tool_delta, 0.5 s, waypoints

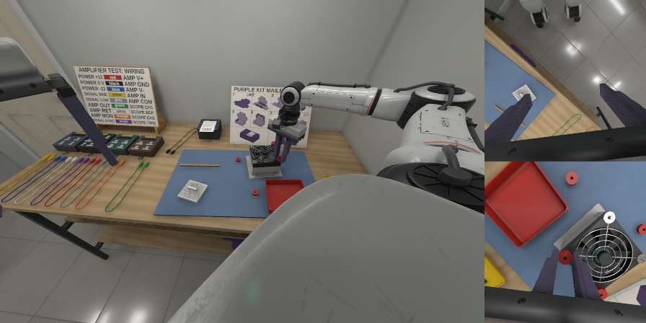R 156 443 501, 0 100 0, -69 0 72, 24. L -280 186 161, 0 100 0, -69 0 -73, 128. Base. Head -47 43. Camera 549, 0 68 73, 100 0 0

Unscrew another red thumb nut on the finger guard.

R500500500500500377476 L500500500 B500500500
